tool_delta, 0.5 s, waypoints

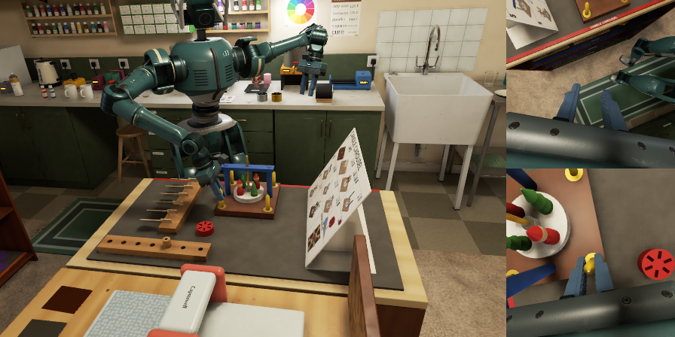R -140 653 1048, 36 93 -6, -18 0 -98, 13. L 196 404 1402, -22 95 -22, -71 0 71, 32. Base. Camera 734, -2 47 88, 100 5 0

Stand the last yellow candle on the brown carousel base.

R494500514500500500496 L500500500 B500500500
